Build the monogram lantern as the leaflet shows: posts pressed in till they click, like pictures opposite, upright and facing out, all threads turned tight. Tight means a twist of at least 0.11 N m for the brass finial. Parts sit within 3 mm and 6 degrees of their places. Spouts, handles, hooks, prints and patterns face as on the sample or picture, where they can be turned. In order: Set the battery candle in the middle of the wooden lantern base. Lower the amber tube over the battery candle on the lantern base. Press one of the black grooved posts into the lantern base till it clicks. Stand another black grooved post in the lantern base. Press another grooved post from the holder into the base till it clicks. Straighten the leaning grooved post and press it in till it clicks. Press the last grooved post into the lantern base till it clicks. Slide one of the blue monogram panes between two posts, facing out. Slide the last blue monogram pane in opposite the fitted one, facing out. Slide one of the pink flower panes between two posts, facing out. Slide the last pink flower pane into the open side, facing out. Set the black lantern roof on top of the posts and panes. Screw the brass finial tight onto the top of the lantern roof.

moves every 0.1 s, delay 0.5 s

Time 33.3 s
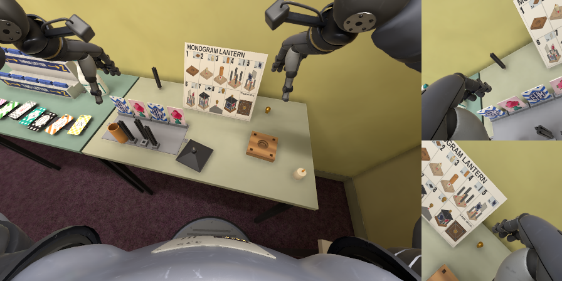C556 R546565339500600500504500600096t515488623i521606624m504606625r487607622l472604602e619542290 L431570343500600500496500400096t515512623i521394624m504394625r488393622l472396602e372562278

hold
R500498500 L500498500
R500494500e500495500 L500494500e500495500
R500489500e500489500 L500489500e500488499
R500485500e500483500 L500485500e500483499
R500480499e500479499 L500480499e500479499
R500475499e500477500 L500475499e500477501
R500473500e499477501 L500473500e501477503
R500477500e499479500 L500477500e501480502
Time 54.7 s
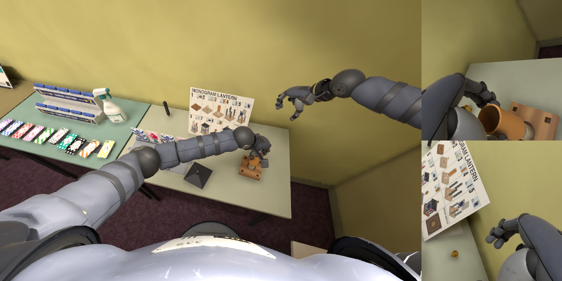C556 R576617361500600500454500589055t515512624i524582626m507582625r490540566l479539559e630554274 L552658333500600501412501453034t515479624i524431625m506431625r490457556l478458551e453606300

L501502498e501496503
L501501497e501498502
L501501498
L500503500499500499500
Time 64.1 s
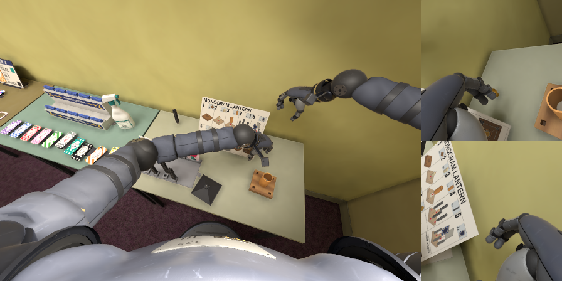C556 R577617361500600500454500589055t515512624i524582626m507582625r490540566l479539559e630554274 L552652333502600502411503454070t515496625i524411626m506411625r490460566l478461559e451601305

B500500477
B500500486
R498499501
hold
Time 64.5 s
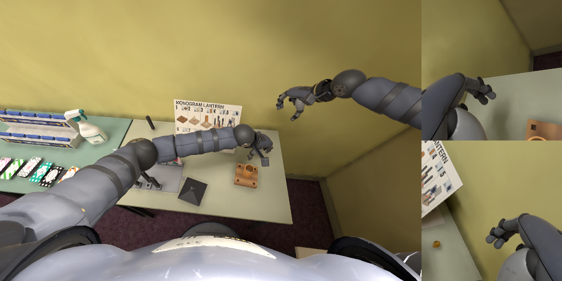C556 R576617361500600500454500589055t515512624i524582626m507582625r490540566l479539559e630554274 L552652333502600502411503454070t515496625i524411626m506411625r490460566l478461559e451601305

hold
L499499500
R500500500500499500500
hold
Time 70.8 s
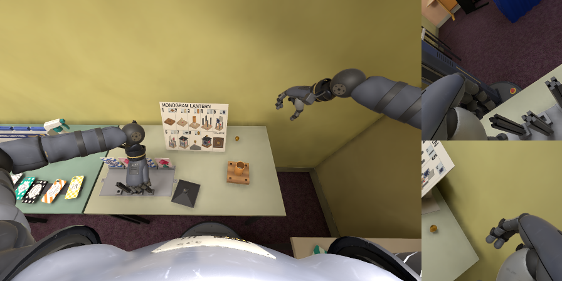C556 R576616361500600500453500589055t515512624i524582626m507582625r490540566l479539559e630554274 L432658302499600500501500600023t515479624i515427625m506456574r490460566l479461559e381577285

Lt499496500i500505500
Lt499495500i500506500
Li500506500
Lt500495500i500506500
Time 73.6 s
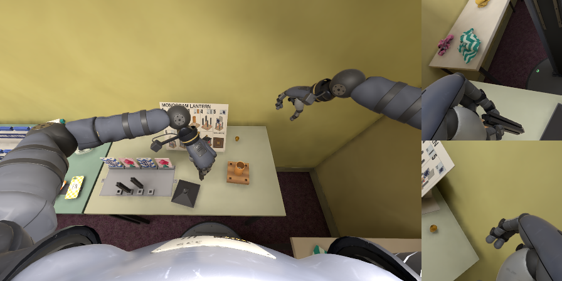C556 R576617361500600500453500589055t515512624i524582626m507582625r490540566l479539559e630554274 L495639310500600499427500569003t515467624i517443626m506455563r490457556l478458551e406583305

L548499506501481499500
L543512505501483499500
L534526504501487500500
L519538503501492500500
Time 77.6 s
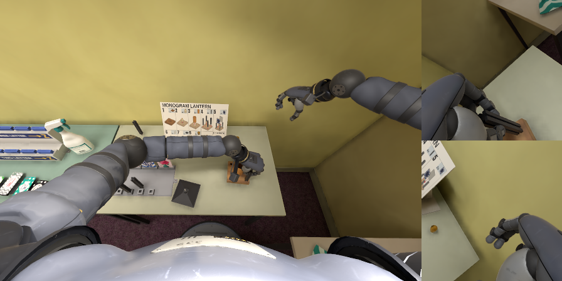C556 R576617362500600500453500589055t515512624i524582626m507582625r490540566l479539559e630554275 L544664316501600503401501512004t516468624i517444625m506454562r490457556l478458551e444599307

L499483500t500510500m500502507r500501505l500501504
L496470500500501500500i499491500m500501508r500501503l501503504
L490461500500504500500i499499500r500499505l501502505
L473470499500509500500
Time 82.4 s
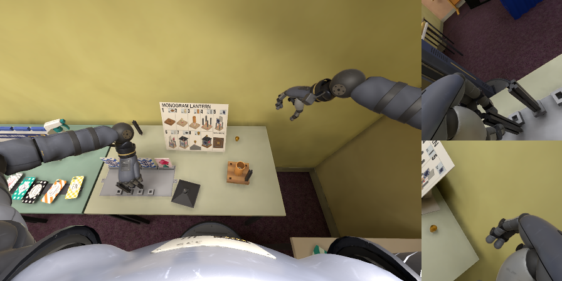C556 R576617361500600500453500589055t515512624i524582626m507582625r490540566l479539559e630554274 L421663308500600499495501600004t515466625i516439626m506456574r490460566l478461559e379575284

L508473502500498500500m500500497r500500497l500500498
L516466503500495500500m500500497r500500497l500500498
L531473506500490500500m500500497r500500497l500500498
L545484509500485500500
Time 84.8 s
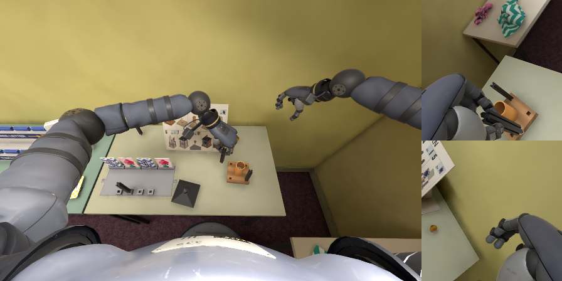C556 R576617361500600500453500589055t515512624i524582626m507582625r490540566l479539559e630554274 L516635328500600499410501543002t515464624i516440625m507455562r490457555l478458551e420580313

L517539504
L504543501501498499500e511520491
L498535500e504515493
L498522500
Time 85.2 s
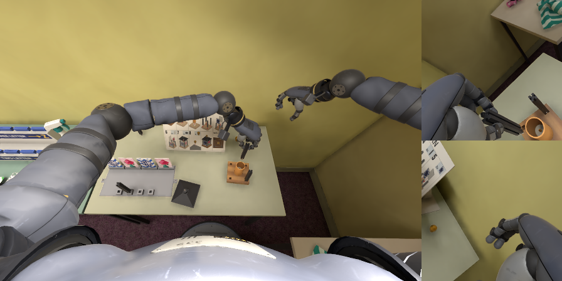C556 R576617361500600500453500589055t515512624i524582626m507582625r490540566l479539559e630554274 L541637333501600499402501518002t515464624i516440625m507455562r490457555l478458551e442580317

L499510500
L500503500
hold
hold
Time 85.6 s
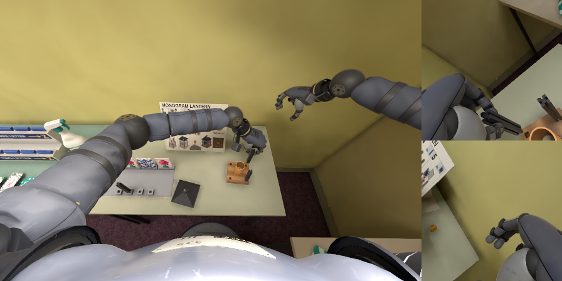C556 R576617361500600500453500589055t515512624i524582626m507582625r490540566l479539559e630554274 L545653333502600499401502512002t515464624i516440625m507455562r490457556l478458551e448588314

L498501501499500500500
L497503501498500499500
L498507501
L499509501
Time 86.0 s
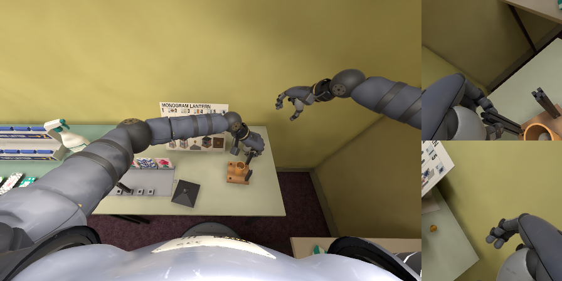C556 R576617361500600500453500589055t515512624i524582626m507582625r490540566l479539559e630554274 L545656334502600500401502512002t515464624i516440625m507455562r490457556l478458551e449589313

L500510500
L500511499
L498514499
L497518500t502489497
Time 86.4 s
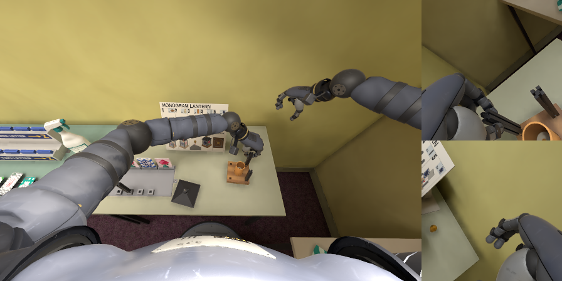C556 R576617361500600500453500589055t515512624i524582626m507582625r490540566l479539559e630554274 L545657334503600498401503512002t515464624i516440625m507455562r490457556l478458551e449590312

L496521501t502489496
L496522501
L494522501
L496516500
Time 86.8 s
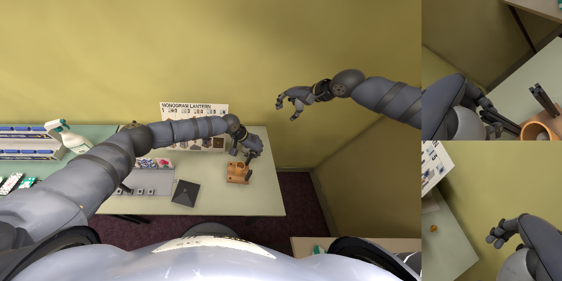C556 R576616362500600500454500589055t515512624i524582626m507582625r490540566l479539559e630554275 L546659334504600498401504512000t515462623i515439625m507455562r490457556l478458551e450592312

hold
L495512499
hold
L495512500500500502500
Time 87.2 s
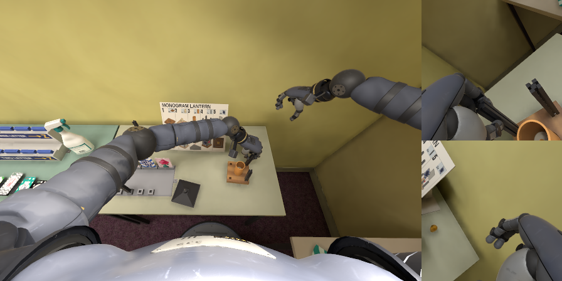C556 R576617362500600500453500589055t515512624i524582626m507582625r490540566l479539559e630554275 L546664334504600498401504512000t516461622i515437625m507455562r490457555l478458551e451594310

hold
hold
L495513500
L495514500
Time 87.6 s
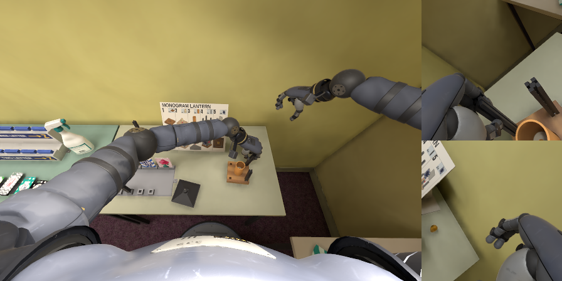C556 R576616362500600500453500589055t515512624i524582626m507582625r490540566l479539559e630554275 L546664335504600498401504512000t516460622i515437626m507455562r490457556l478458551e452594310

hold
hold
hold
L494510500t500496499i501509498
L494507500t499500500i500501500
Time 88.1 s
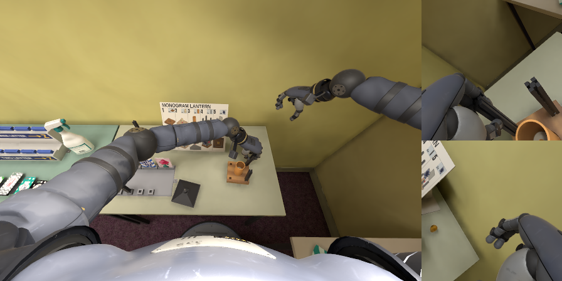C556 R576616362500600500453500589055t515512624i524582626m507582625r490540566l479539559e630554275 L546664335504600498401504512000t517460622i515437626m507455562r490457555l478458551e452594310

L495504500t500502500i500499500
L497499500t500503500i500498499
L499496500t500504500i500497499
L500495500t500510501i500493499m500501503r500501502l500501501
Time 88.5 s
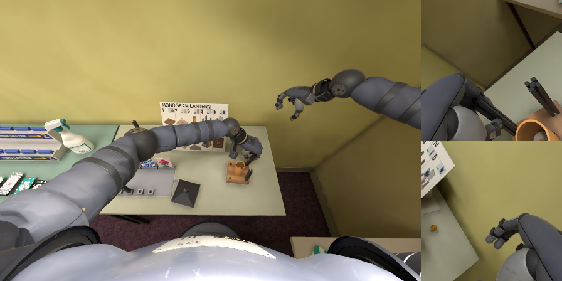C556 R576617362500600500453500589055t515512624i524582626m507582625r490540566l479539559e630554275 L546664334504600498401504512000t517459622i515436626m507455562r490457555l478458551e451594310

L500491499t499518502i500489500m500501506r501504503l501503503
L499484499t499517502r500501505l501502505
L498471500m500500506r500501504e490483510
L493462499500502500500t499506501i500499500m500500506r500500506l500500502e485479512
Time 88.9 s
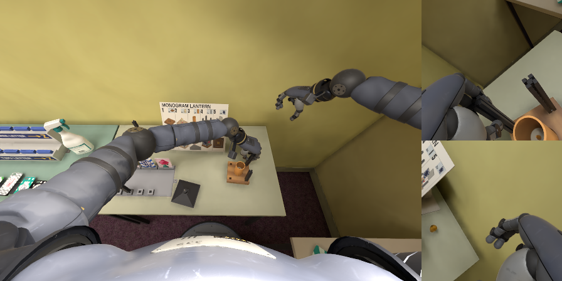C557 R576617361500600500453500589055t515512624i524582626m507582625r490540566l479539559e630554274 L545664334502600498401503512003t516462622i515433626m507455562r490457556l478458551e451594310

L476470494500507500500l500500502e473485508
L460482490500512500500m500500503r500500504e464492503
L451493489499515500500l501500502e460497497
L449498489499516500500e461499494
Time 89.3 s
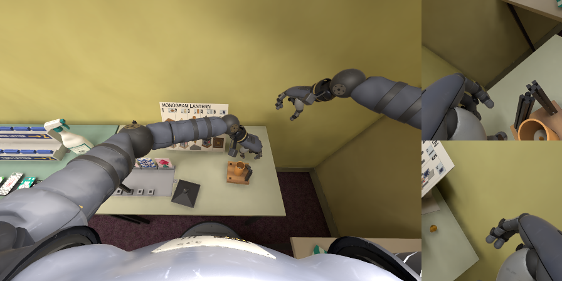C556 R576617361500600500453500589055t515512624i524582626m507582625r490540566l479539559e630554274 L544658334502600498401502512026t515480624i515423625m507456568r490459560l479461555e449592311

L449501488500516501500l500500502e462499492
L449501487500516501500e463498490
L449501487499517500500l500500501e465497489
L448502488499517500500
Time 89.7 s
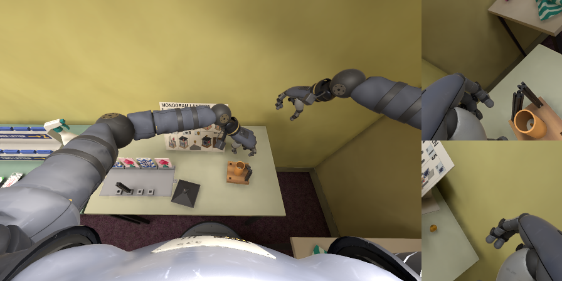C556 R576617361500600500453500589055t515512624i524582626m507582625r490540566l479539559e630554274 L529647331502600498404502527030t515484625i515422625m507456574r490460566l478461558e433585314

L448502488500516501500
L449501488500516501500
L449501488500516500500
L449501488499516500500e471490485
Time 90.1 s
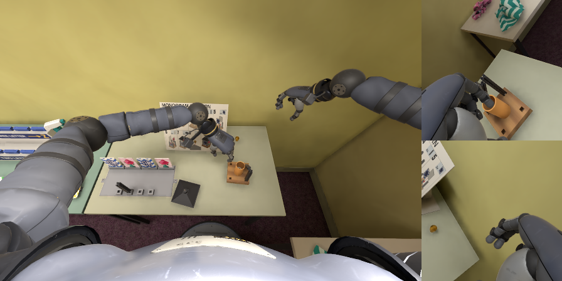C556 R576617361500600500453500589055t515512624i524582626m507582625r490540566l479539559e630554274 L507647325501600498413502550030t515484625i515422625m507456574r490460566l478461559e416584310

L448501488499516501500e473488486
L449501488500516501500e474489484
L449501488500516501500
L449501488500516500500
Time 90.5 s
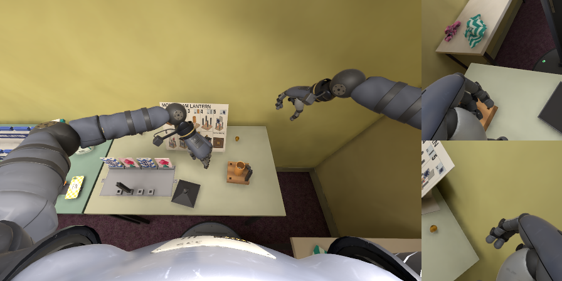C556 R576617361500600500453500589055t515512624i524582626m507582625r490540566l479539559e630554274 L484647320501600499428501569030t515484625i515422625m507456574r490460566l479461559e402582303

L449501488500516500500
L449500488500516501500
L449500488500516501500
L450501488500515501500e482486481
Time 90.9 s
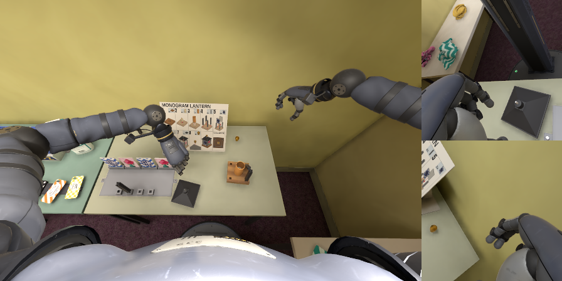C556 R576617361500600500453500589055t515512624i524582626m507582625r490540566l479539559e630554274 L464647316500600499444501583030t515484625i515422625m507456574r490460566l479461559e393578298

L450501488500515500500
L450501489500516500500
L452503489500515501500
L458504490500513501500
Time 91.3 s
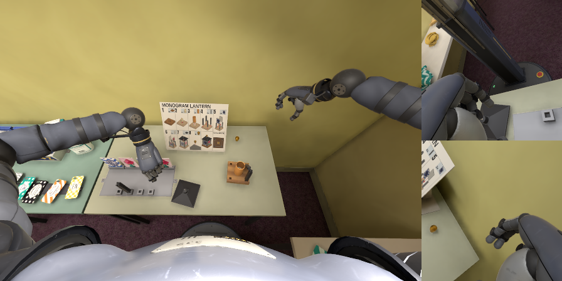C556 R576617361500600500453500589055t515512624i524582626m507582625r490540566l479539559e630554274 L442647310500600500466500594030t515484625i515422625m507456574r490460566l479461559e382574289

L471507493500509501500
L484508496500505500500
L493505499
L498502500
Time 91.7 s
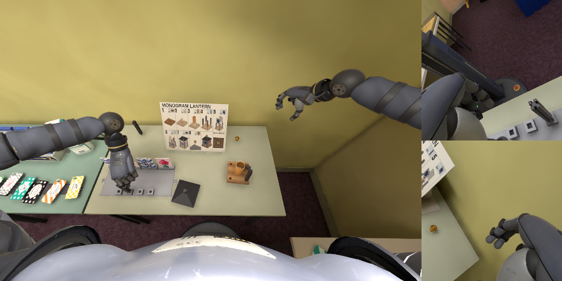C556 R576617361500600500453500589055t515512624i524582626m507582625r490540566l479539559e630554274 L419648305500600500489500599030t515484625i515422625m507456574r490460566l479461559e374568279

L500501500500500501500
L501500500
hold
hold
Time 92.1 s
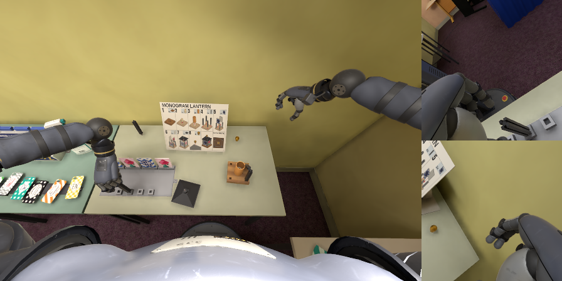C556 R576617361500600500453500589055t515512624i524582626m507582625r490540566l479539559e630554274 L408651303500600500501500600030t515484625i515422625m507456574r490460566l479461559e371566273

hold
L500505500t500495500i500505500
L500512500
L500518500500500499500t500495500i500505500
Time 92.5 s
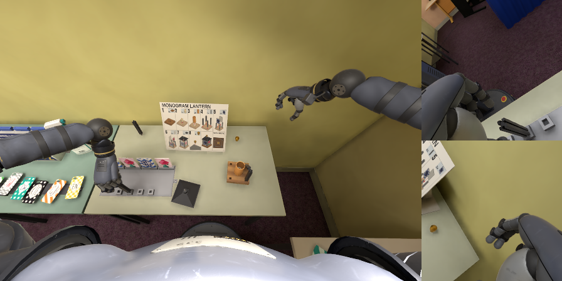C556 R576617361500600500453500589055t515512624i524582626m507582625r490540566l479539559e630554274 L408651303500600500501500600030t515484625i515422625m507456574r490460566l479461559e371567274

L500520500t500495500i500505500
L500518499t500496500i500505500
L501514499t500495500i500505500
L500509499t500495500i500505500
Lt500495500i500505500
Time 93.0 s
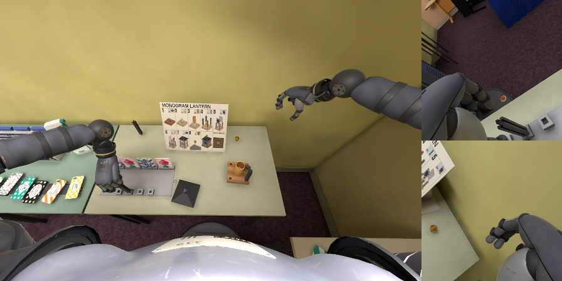C556 R576617361500600500453500589055t515512624i524582626m507582625r490540566l479539559e630554274 L408653303500600500501500600025t515481625i515426625m507456574r490460566l479461559e371568274

L500501500t500495500i500505500
Lt500495500i500505500
Lt500495500i501505500
Lt500495500i501505500
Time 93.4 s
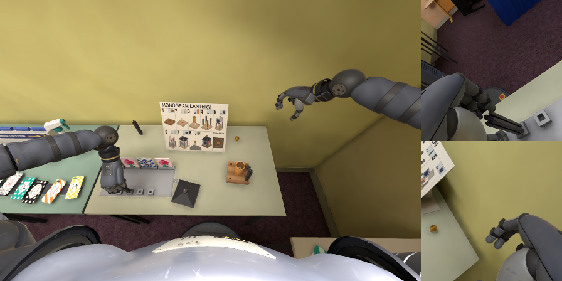C556 R576617361500600500453500589055t515512624i524582626m507582625r490540566l479539559e630554274 L408661303500600500501500600017t515475625i515432625m507456574r490460566l479461559e373571276

Lt500495500i501505500
Lt500496499i500504499
Lt501491496i501509496m500500498r500500498l500500498
Lt502485494i502514494m500500497r500500497l501500497
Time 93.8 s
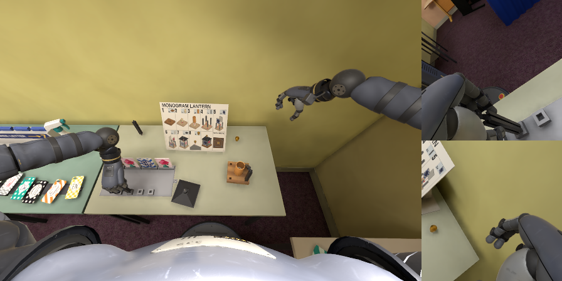C556 R576617361500600500453500589055t515512624i524582626m507582625r490540566l479539559e630554274 L408662303500600500501500600006t515468625i515438626m507456574r490460566l479461559e373572276

L500499500m500500497r500500497
L500492500m500500497r500500497l501499497
L502483501m500500497r500500497e497490500
L509473501500497500500m500500497r500500497l500500498
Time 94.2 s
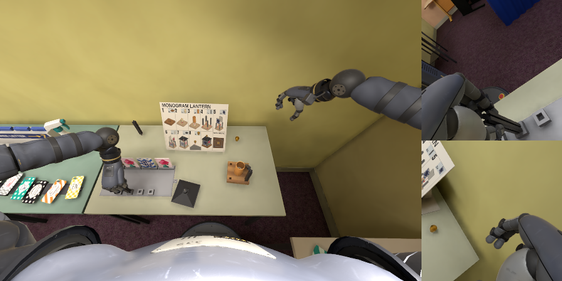C556 R576617361500600500453500589055t515512624i524582626m507582625r490540566l479539559e630554274 L408662303500600500501500600003t515467625i516441626m507456574r490460566l479461559e373572276

L519466502500493500500m500500497r500500497l500500498
L534474504500488500500
L546485506500483500500m500500497r500499497l500499498
L552491508499481500500
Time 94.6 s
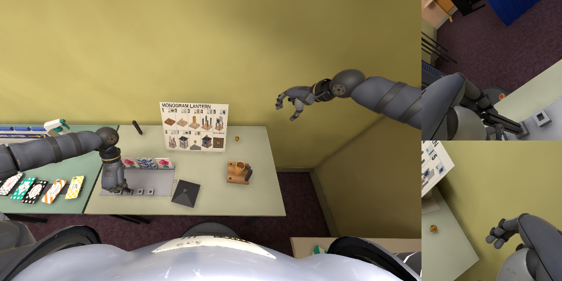C556 R576617361500600500453500589055t515512624i524582626m507582625r490540566l479539559e630554274 L408660303501600500501500600002t515465624i516441625m507456570r490460562l479460556e373569276

L552493507499481500500m500500497
L552494507500481500500r499499499l500499499e513507518
L552493506500481499500e514506518
L552493506500481499500e515508517
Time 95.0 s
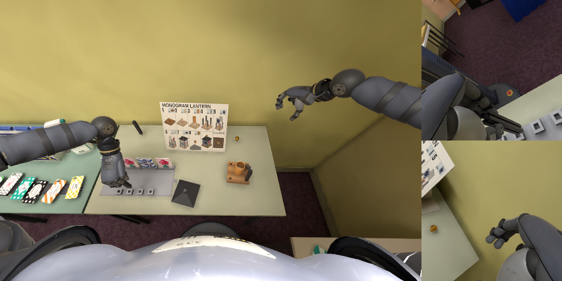C556 R576616361500600500453500589055t515512624i524582626m507582625r490540566l479539559e630554274 L417649304500600500491500600002t515465624i516441625m507456567r490460559l479460553e372567277

L551493507500481499500m500499499r500499499e516508517
L551493507500481499500
L552493507501481499500
L552493506501481500500
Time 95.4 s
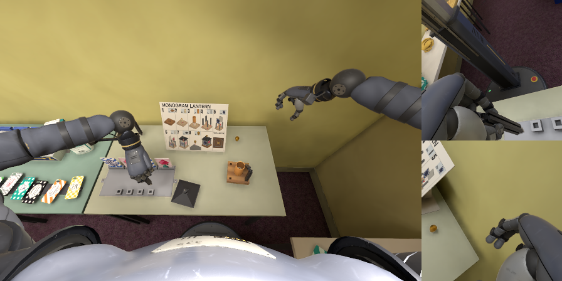C557 R576617361500600500453500589055t515512624i524582626m507582625r490540566l479539559e630554274 L440645307500600500462500593002t515465624i516441625m507455564r490459557l478459552e378571284

L552493506500481500500
L552493507500481499500e524505519
L551493507501481499500e525503519
L551493507501481499500e528504519
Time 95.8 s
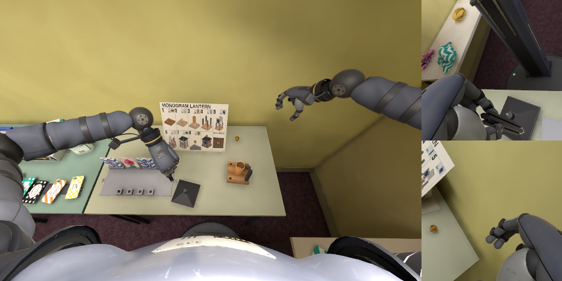C556 R576617361500600500454500589055t515512624i524582626m507582625r490540566l479539559e630554274 L463642310500600499437501578003t515465624i516441625m507455563r490458556l478458551e385575292

L551493507500481499500e531505518
L551493507500481500500e532504517
L550496506501482500500e536504516
L545508506501484500500e534509511
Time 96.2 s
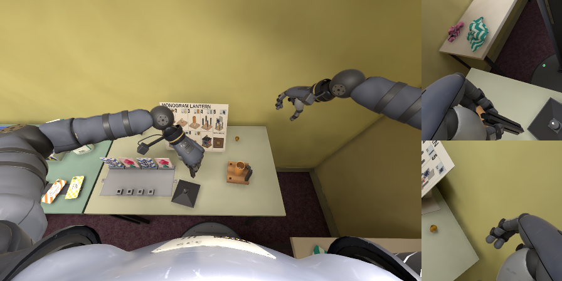C556 R576617361500600500453500589055t515512624i524582626m507582625r490540566l479539559e630554274 L486639312500600499418501557003t515465624i516441625m507455563r490458556l478458551e396578301

L537521505501486499500e530515505
L520536503501492499500
L505544501501497500500
L499537501
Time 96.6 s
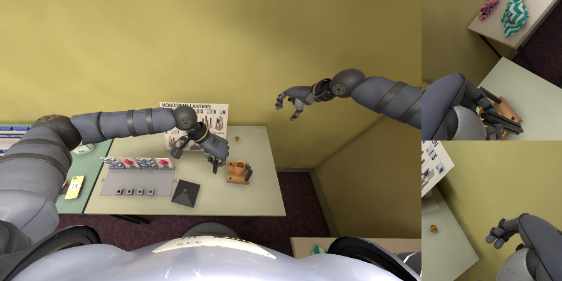C556 R576617361500600500453500589055t515512624i524582626m507582625r490540566l479539559e630554274 L512636316501600499404501528003t515465624i516441625m507455563r490458556l478458551e414580311

L498524500
L499511500
L500503500
hold
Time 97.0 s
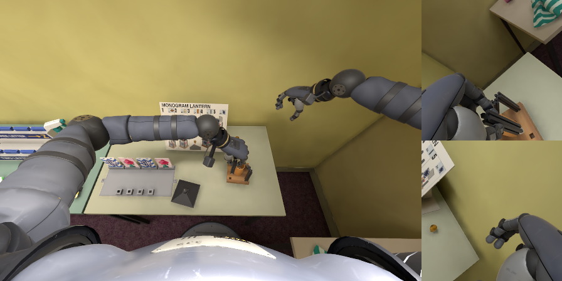C556 R576617361500600500453500589055t515512624i524582626m507582625r490540566l479539559e630554274 L524644317501600500401501512003t515465624i516441625m507455563r490458556l478458551e422586312

hold
L499502500
L499504501499500500500
L499507501
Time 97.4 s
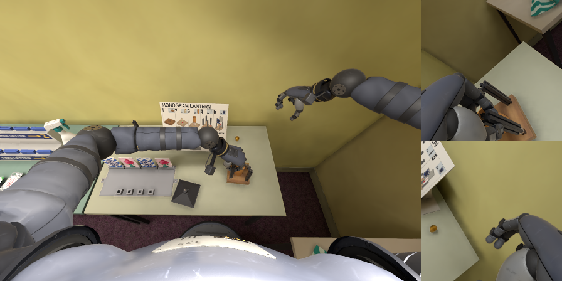C556 R576617361500600500453500589055t515512624i524582626m507582625r490540566l479539559e630554274 L525655317501600500401501512003t515465624i516441625m507455563r490458556l478458551e424591309

L500509500
L500511500
L500511500
L499510500
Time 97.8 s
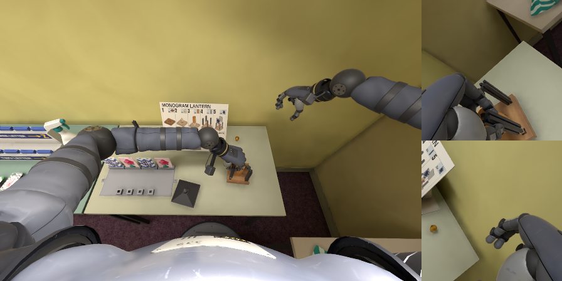C556 R576617361500600500453500589055t515512624i524582626m507582625r490540566l479539559e630554274 L524656318501600500401501512003t515465624i516441625m507455563r490458556l478458551e424592309

L499510500
L499512499
L499514499
L498516500
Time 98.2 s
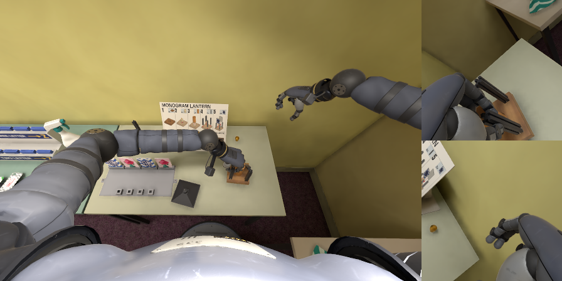C556 R576617361500600500453500589055t515512624i524582626m507582625r490540566l479539559e630554274 L524660318501600500401501512003t515465624i516441625m507455563r490458556l478458551e425593308

L498515500
L498514500
hold
hold
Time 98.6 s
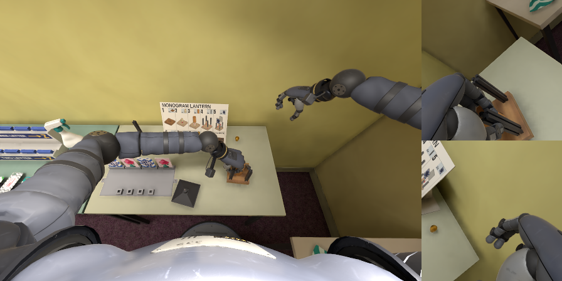C556 R576616362500600500453500589055t515512624i524582626m507582625r490540566l479539559e630554275 L525663318502600500401502512002t515465624i516441625m507455563r490458556l478458551e426595308

L498509500t500493498i501506498
L498506500t500499500i500501500
L498503500t500502500i500499500
L498500500t500503500i500498500
L499498500t500503500i500496500
